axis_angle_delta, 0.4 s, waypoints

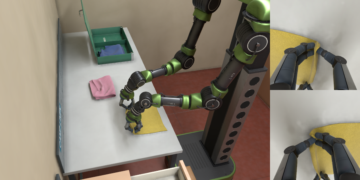R 575 -102 822, -2 0 -100, -100 6 2, 0, tips 0 -7 141, 12 8 144, -12 6 144. L 580 93 820, -2 0 -100, 100 6 -2, 1, tips 0 10 143, 12 -8 143, -12 -7 143. Base. Camera 814 1033 1953, -19 -74 -65, -97 24 1

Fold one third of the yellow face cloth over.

right position: -0.8 -0.1 1.8; rotation: 0.01 -1.00 0.06 5.1; thumb: 0.0 2.1 -1.3; index: 0.0 -1.9 -0.9; middle: 0.0 -1.7 -0.9
left position: -1.0 0.3 1.8; rotation: 0.07 -1.00 -0.01 4.7; gripper: 0.0; thumb: 0.0 -2.6 -1.5; index: 0.0 1.7 -0.8; middle: 0.0 1.6 -0.8
base: 0.0 0.0 0.0
